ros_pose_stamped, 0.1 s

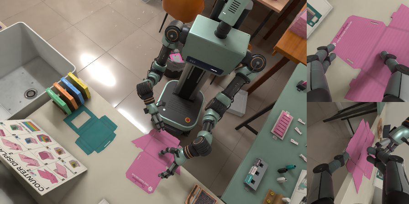R 562 -95 30, 55 68 -49, 38 32 87, 40, tips 0 -29 146, 12 28 146, -12 28 146. L 740 -10 40, 51 -54 -67, -86 -36 -36, 105, tips 0 62 145, 12 -60 147, -12 -60 147. Base. Camera 950 -99 1039, -46 -8 -89, -39 91 12
right_pose: {position: {x: 0.5618, y: -0.0952, z: 0.0301}, orientation: {x: 0.324, y: 0.799, z: 0.485, w: 0.148}}
right_gripper: {position: 0.0402}
right_thumb: {thumb_x: 0.0000, thumb_y: -0.0292, thumb_z: 0.1456}
right_index: {index_x: 0.0115, index_y: 0.0281, index_z: 0.1464}
right_middle: {middle_x: -0.0115, middle_y: 0.0281, middle_z: 0.1464}
left_pose: {position: {x: 0.7403, y: -0.0097, z: 0.0402}, orientation: {x: 0.719, y: -0.563, z: 0.403, w: 0.062}}
left_gripper: {position: 0.1052}
left_thumb: {thumb_x: 0.0000, thumb_y: 0.0623, thumb_z: 0.1452}
left_index: {index_x: 0.0115, index_y: -0.0601, index_z: 0.1467}
left_middle: {middle_x: -0.0115, middle_y: -0.0601, middle_z: 0.1467}
base: {forward: 0.0000, left: 0.0000, turn_left: 0.000}

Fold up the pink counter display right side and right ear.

right_pose: {position: {x: 0.5611, y: -0.0979, z: 0.0285}, orientation: {x: 0.320, y: 0.800, z: 0.484, w: 0.155}}
right_gripper: {position: 0.0404}
right_thumb: {thumb_x: 0.0000, thumb_y: -0.0294, thumb_z: 0.1454}
right_index: {index_x: 0.0115, index_y: 0.0284, index_z: 0.1464}
right_middle: {middle_x: -0.0115, middle_y: 0.0284, middle_z: 0.1464}
left_pose: {position: {x: 0.7412, y: -0.0099, z: 0.0364}, orientation: {x: 0.718, y: -0.564, z: 0.403, w: 0.058}}
left_gripper: {position: 0.1065}
left_thumb: {thumb_x: 0.0000, thumb_y: 0.0635, thumb_z: 0.1449}
left_index: {index_x: 0.0115, index_y: -0.0608, index_z: 0.1463}
left_middle: {middle_x: -0.0115, middle_y: -0.0608, middle_z: 0.1463}
base: {forward: 0.0000, left: 0.0001, turn_left: 0.000}
